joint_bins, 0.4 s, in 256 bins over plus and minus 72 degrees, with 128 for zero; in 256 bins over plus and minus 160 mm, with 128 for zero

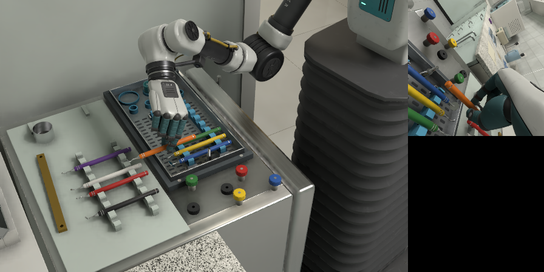R joints 28 9 103 52 -92 -66, 553 -143 77, 38 13 -91, 18 96 21, 0, tips 15 36 125, 16 57 126, 7 44 66, -10 42 59, -22 41 54. Torso joints 344. Base. Camera 1047 613 901, -46 -59 -67, -78 63 -1

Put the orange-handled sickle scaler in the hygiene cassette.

101 159 155 155 146 139 0 128 128 128 128 128 128 128 128 128 128 128 128 128 128 128 128 128 128 128
